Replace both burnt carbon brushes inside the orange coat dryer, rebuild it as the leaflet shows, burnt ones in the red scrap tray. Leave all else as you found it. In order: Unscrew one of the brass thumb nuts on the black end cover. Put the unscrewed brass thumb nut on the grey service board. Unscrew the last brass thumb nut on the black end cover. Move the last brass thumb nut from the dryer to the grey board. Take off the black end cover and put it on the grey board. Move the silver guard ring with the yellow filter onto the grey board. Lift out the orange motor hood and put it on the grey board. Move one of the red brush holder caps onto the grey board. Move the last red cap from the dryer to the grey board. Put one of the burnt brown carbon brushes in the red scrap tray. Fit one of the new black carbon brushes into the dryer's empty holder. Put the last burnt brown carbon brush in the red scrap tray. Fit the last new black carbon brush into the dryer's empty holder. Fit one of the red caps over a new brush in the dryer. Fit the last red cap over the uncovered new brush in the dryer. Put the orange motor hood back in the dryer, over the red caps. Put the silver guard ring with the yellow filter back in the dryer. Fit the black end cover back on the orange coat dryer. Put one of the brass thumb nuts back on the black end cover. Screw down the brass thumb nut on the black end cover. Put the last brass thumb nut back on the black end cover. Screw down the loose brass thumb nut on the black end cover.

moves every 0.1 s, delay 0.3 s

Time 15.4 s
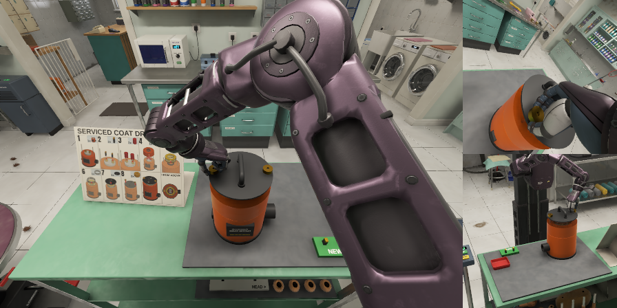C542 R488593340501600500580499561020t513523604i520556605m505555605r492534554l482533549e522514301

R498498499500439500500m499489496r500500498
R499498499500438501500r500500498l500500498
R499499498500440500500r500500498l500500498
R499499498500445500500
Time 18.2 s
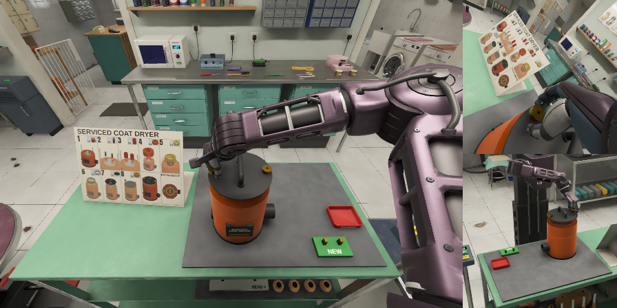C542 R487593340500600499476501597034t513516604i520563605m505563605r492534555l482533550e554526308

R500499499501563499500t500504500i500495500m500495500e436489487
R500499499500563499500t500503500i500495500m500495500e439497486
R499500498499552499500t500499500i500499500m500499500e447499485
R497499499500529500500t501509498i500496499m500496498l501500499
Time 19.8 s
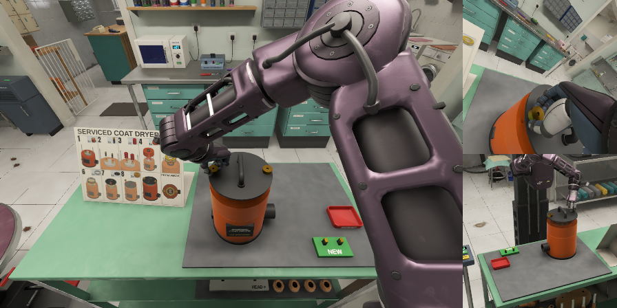C541 R487593340501600500529500596019t513523604i520556605m505554605r492534549l483533545e537515304

R499499498500444500500r500501499l500501499e539510496
R499499497500450500500
R499499497500454500500t501520493i498488496m500489495r500501499
R499499498499458501500t502521493i498487496r500501499l500501500e520524504
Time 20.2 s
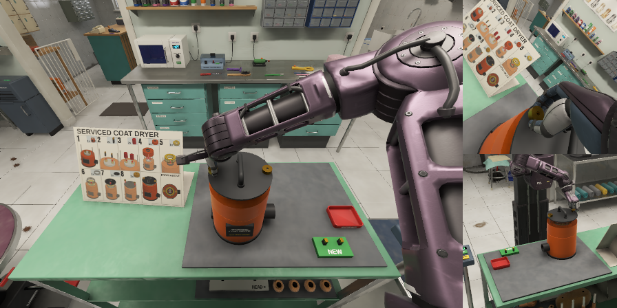C542 R487593340500600500459500591019t513523604i520556605m505554605r491534548l482534544e558521304

R499499498499459501500e520544510
R499499498499458501500t503522492m499488495e517559513
R499499498500452500500t503523492e504567515
R499499498500445500500t502517494i499490497m499491496
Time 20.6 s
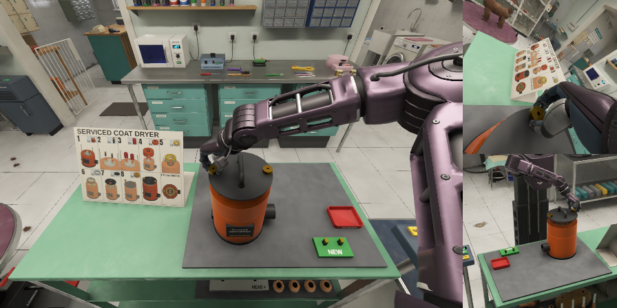C542 R487593340501600500410501545019t512523604i520555605m506555605r492536547l482535543e567530305

R499500498499440500500t500506499i500496499m500497499
R499499497499446501500t500499500i500501500m501501500e463515513
R499499497500484501500t500497500i500503500m501503500
R500499498501527500500t500496500i500505500m501505500e520487493
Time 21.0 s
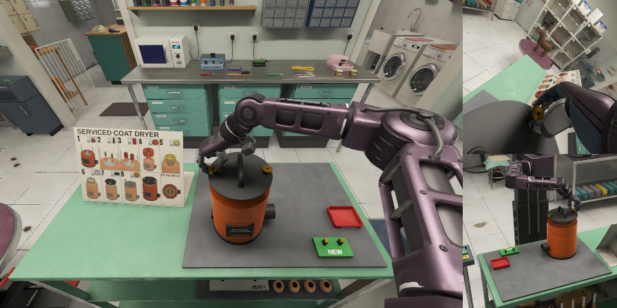C542 R487593340501600500401501487019t512523604i520556605m505555605r492536547l482535543e563550311

R501499498501552499500t500495500i500506500m500507500r500500503l500498502
R500499498501557500500t501495500r500499503l500499502
R498499499501554500500t501497500r500498506l500498504e514464488
R497499499500550501500t501500500
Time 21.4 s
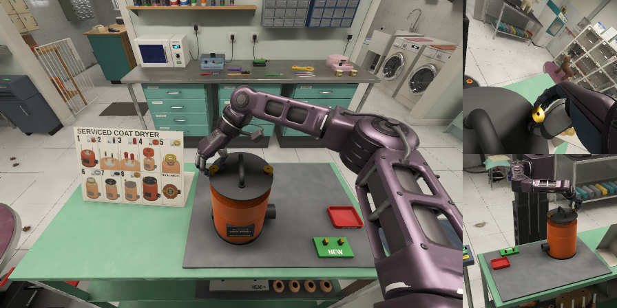C542 R487593340501600500401501489030t512518604i520561605m506560605r492536548l482535543e565547310

R498500498500547501500r500500503l500500502e498473494
R499500498500549501500r500500502l501500501e491491501
R499499499501554500500r500500502l501500501
R498498500501559500500l500500501e469490508
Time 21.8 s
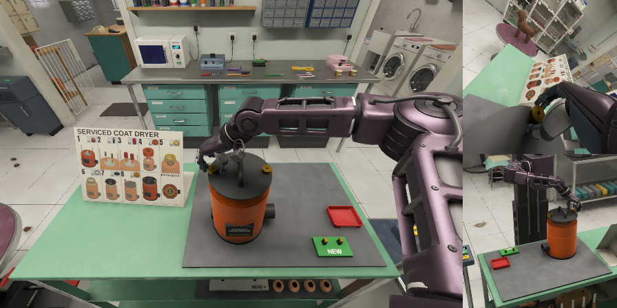C542 R487593340501600500412501548035t513516604i520563605m505563605r492534553l481533547e568535306

R497498499501562500500l500500501e453473505
R497500499500563500500l500500501e438458498
R499500499500562499500t500504500i500495500m500495500l501500502e427451488
R500499499500562499500e423457481
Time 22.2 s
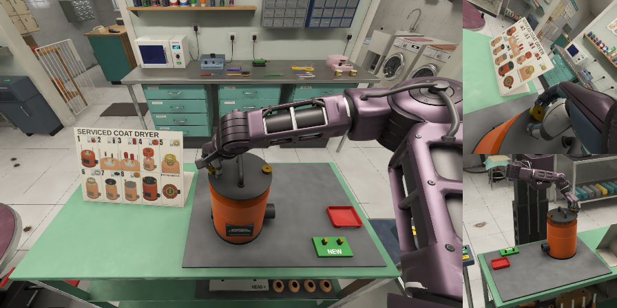C542 R487593340500600499467501594034t513516604i520563605m505563605r492534555l482533548e557530308

R500498499501563499500t500504500i500495500m500495500l500500501e431477484
R500498499501563499500t500504500i500495500m500495500e438493487
R500500499500557499500e443498485
R499499499499521499500t500499500i500499500m500499500e475497491
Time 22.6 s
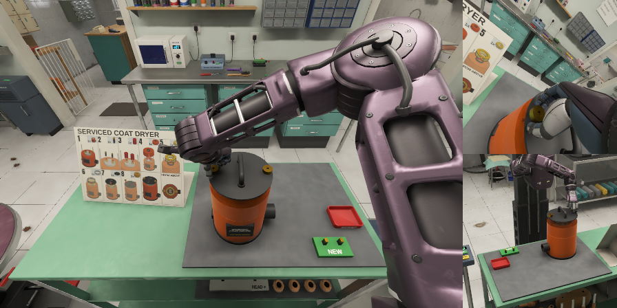C542 R487593340499600499548501588027t513519604i520559605m505559605r492534555l482533550e530515304

R498498499500476499500t501509498i499496499m500497499r500500499l500500499e518498503
R500499499500447500500t502518494i498491497m500492496r500500497l501500498
R500499499500438501500t502519494i498489497m500491496
R499499498500438500500t502520493i499489496m499491496l501500498e562507510
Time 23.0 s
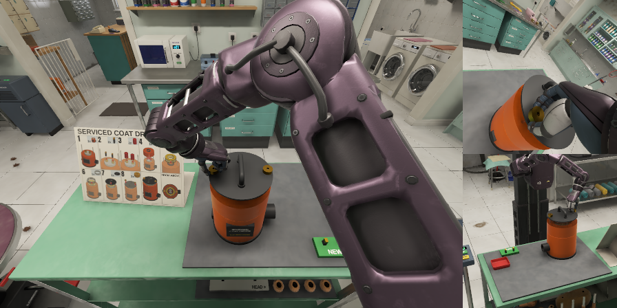C542 R488593340501600500584500554023t512521604i520557606m505556606r492534555l482533550e522514301

R499498498500437500500t501522492i499488496m499491496r500500498l500500498
R499498499500438501500t502522492i499486496m500489496r500500498
R499498498500440501500r500500498l500500498
R499498498500445500500t502522492m500490496r500500498
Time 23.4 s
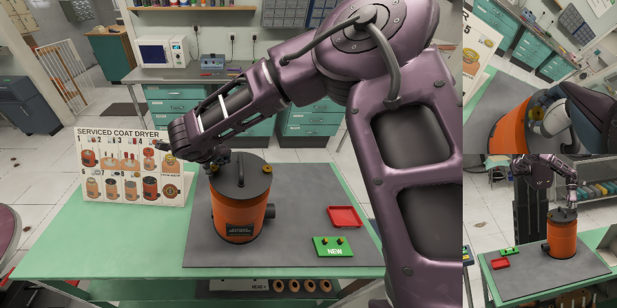C542 R487593340501600500508500600019t513524604i520556605m505555605r492534552l483533547e543516304

R499499498500451500500e528507496
R498499498500456500500t502520493i497487496r500500498l500501498
R498499498500458501500e522525504
R498499498500460501500t502519494i498488496m500491496r500501498e524547511
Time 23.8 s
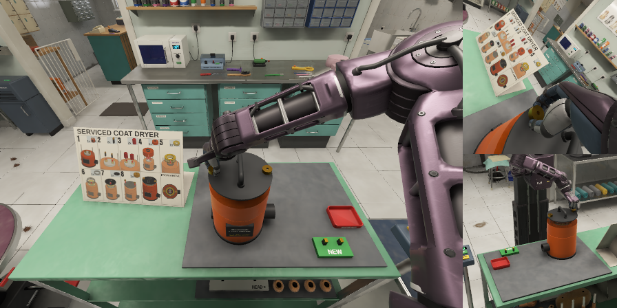C542 R487593340501600500444501583019t513524604i521556606m505555605r492534550l482533546e559520303

R499499498499460501500e521560513
R499499498499453500500t502516495i499490497m500493497l500501499e508564514
R499499498500446500500t502514496i498492498
R499499498500441500500t501506499i499497499m500497499
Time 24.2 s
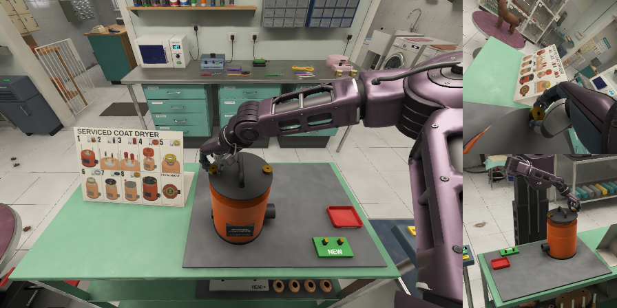C542 R487593340500600500409500541019t512523604i520556605m505555605r492534548l482534544e568534306

R499499497500441500500t500499500i500501500m500501500l500499501e460514514
R499499497500457501500t500497500i500502500m500502500
R499499497500478501500t500496500i500504500m500504500
R500499498t500494500i500506500m500507500r500499503l500500501
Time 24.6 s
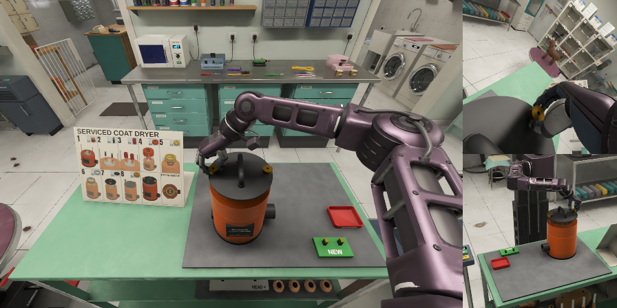C542 R487593340501600500405500470021t512523604i520556606m505555605r492535548l482535543e560550312

Rt501495500m500505500l500500503
Rt501497500i500502500
Rt501500500r500500504l501498503
Rr500500504l501499503
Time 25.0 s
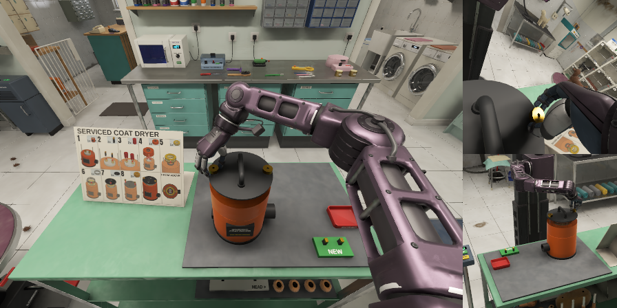C542 R487592340499600499417499444033t512516604i520562606m505562605r492534550l481534545e555550313

R499500499
R499500499
Rr500500501l500500501
hold
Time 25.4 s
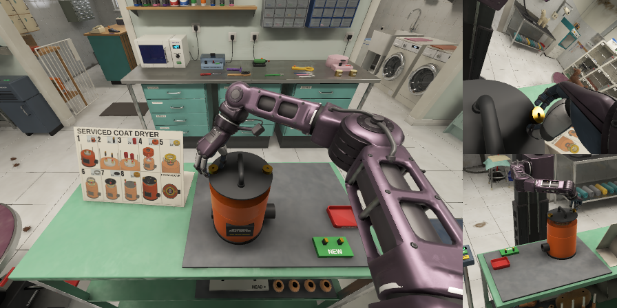C542 R487593340500600499417499444034t513516604i520563606m505563605r492533554l482532549e555550313

hold
R498499499501523499500e518491495
R499500499501546499500
R500499498501559500500e539472484
R500498498501560501500e526458483
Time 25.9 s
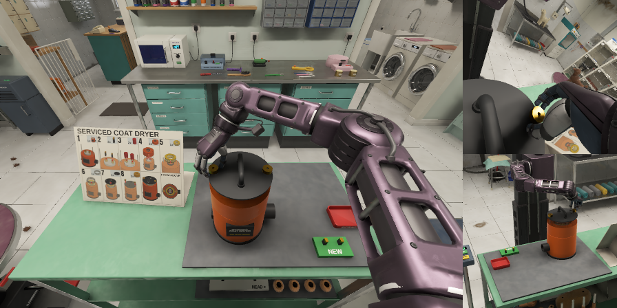C542 R487593340500600500412500452034t513516604i520563606m505563605r492534555l482533550e557549312

R498498498500553501500
R497498498500547501500e496450486
R498500498500542501500e489460490
R499500498500543500500e490480496
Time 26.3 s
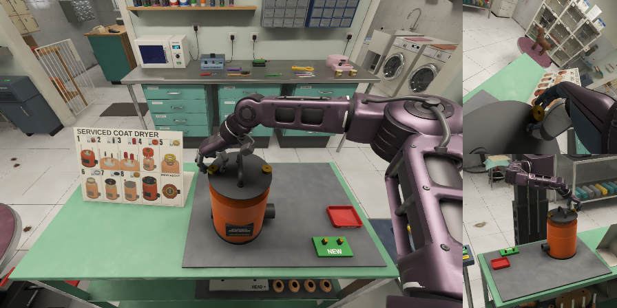C541 R487593340501600500406501534034t513516604i520563606m505563605r492534555l482533550e567535307

R499499498500546501500e490498503
R499498500501551501500
R498498500501556500500
R497499500500560500500e453487506
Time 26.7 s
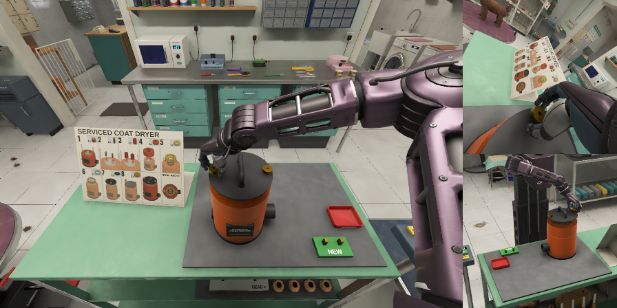C541 R487593340501600499434501575034t513516604i520563606m505563605r492534555l482533550e563526305

R497500499500561499500e441477499
R499500499500562499500t500504500i500494500m500495500e431469490
R500499498501563499500e429474485
R500498499501564499500t500504500i500494500m500495500e436489488
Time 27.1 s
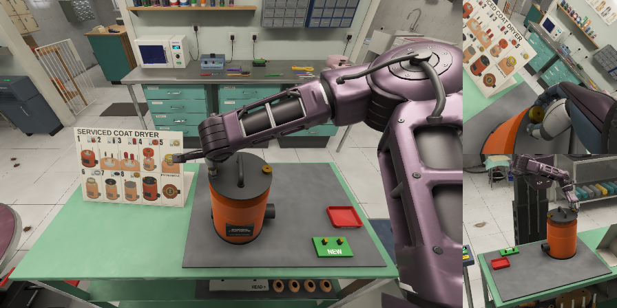C542 R487593340499600499505501600034t513516604i520563606m505563605r492534555l482533550e547522307

R500499498500563499500t500504500i500496500m500495500e437497486
R499500498499545499500e452496485
R498499499500502499500t500502500i499497499m500499500e493496496
R499499499500462500500t501512497i499492498m500495498r500500499l500500499e533498508
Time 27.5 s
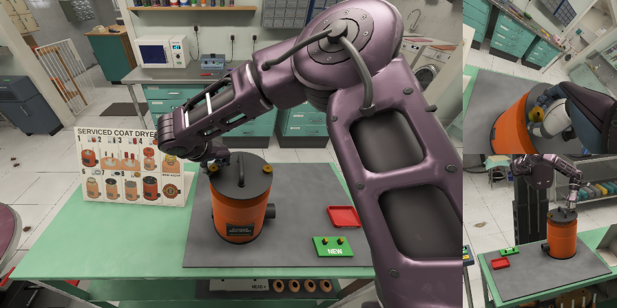C542 R488593340500600500584500555023t512520604i520556606m505556605r492534555l482533550e523515302

R500499499500442501500t502520494i498487496m500490496r500500497l501500498
R499499498500438501500t503524491i498485495m500488494e557500507
R499498498500438500500l501500498e562510509
R498498498500438500500t502525491i497484495m499488495r500500498l500500498
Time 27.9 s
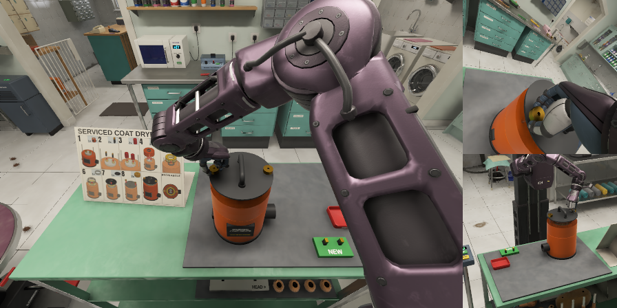C542 R487593340500600500559500581020t513522604i520555606m505555605r492534554l482533549e528514302

R499498498500438500500r500500498l500500498
R499498498500441500500t502524492r500500498l500500498e548509496
R499499498500447500500t502521493i498486495m501490496r500500498l500500498
R499499498500453501500t501517495i499488496m501492497r500500498
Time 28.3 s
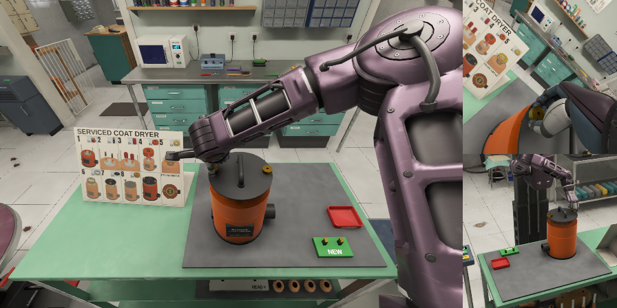C542 R487593340501600500480500598019t513523604i520555606m504554605r492533551l483533546e550518304

R499499498500457501500t500512497i499490497m501494498l500501498e522517501
R499499498500459501500t500509498i499492498m500495499r499501499e524534507
R499499499500460500500t501508498m500496498e522551512
R499499499499457500500t502507498i499494498m500496498l500501499e515562514
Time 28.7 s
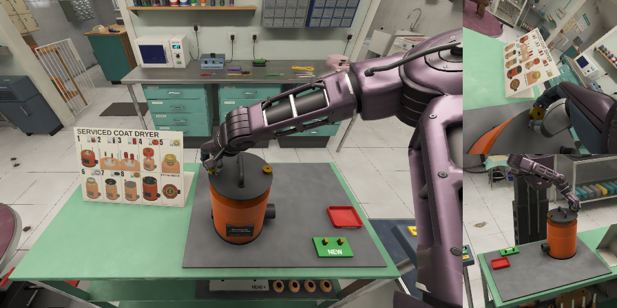C542 R487593340501600501419500559020t512522604i521555606m505555605r492533549l482533544e562522303

R500499499499451500500i499493498r500501499l500501500e499560515
R500499499500444500500t500505499i499495499m500497499r500501500
R500499498500439501500t499501500i500499500m500499500r500500501l500499500
R499499498500452501500t499498500i500501500m500501500r500499500e467509511
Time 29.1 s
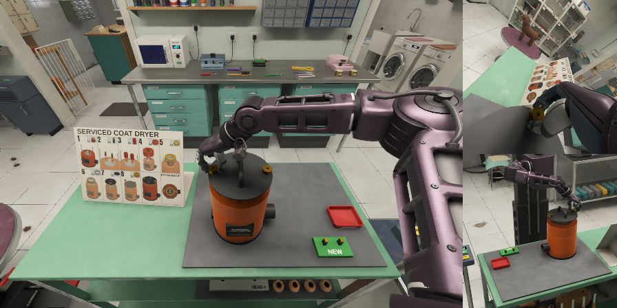C542 R487593340501600500401501512021t513522604i521555606m505555605r491534548l482534543e567543308

R499499498500492500500t499496500i500503500m500503500
R500499498501534499500t500494500i500508500m500507500r500500501l500500501
R501499498501555499500t500494500i499507499r500499502
R500499498501557500500t500498500i499504499r500500505l501499504e525466485
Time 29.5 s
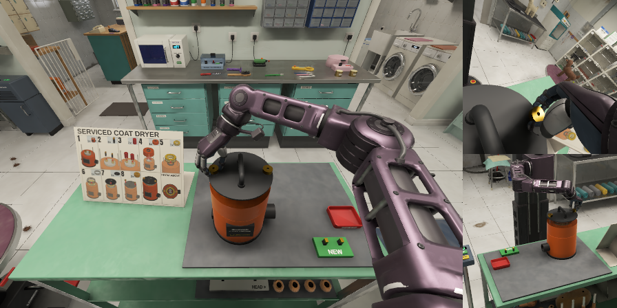C542 R487593340500600499409500458025t513519605i521557606m505556605r492534548l482533543e559549312

R498499499501552501500
R497499499501548501500i500499500r500500503
R498500498500546501500i500499500r500500502l500500501e495473494
R499500498500549501500r500500502l500500501e491489500
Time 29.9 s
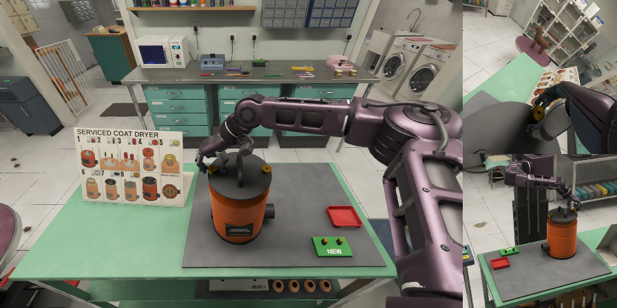C542 R487593340501600500407501536035t513515605i520564605m505563606r492534553l482532547e568538307

R499499499500552501500l500500502
R498498500501557500500
R497499499500560500500m501500500r500500501e454478505
R497500498500562499500l500500501e438462498
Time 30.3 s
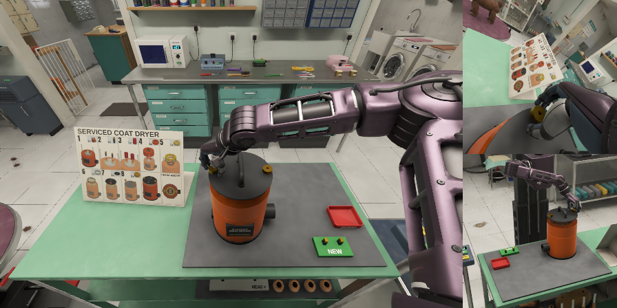C542 R487593340500600499449501586034t513516604i520563605m505563606r492534555l482532549e564531307

R499499499501562499500t500505500i500496500m500495500e429459490
R500499499501563498500i500495500e425464483
R500499499501563499500t500505500i500495500m500494500e432482486
R500498499500564499500t500504500i500495500m500495500e438493487
